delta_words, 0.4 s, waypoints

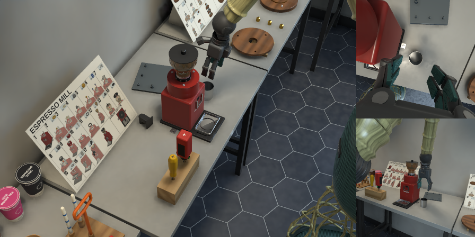R 129 1282 1383, -13 99 6, 46 0 89, 71. Base. Camera 1452, 0 75 66, 100 0 0

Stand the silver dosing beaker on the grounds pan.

R left 4 down 113 tipaway 0 B500500500
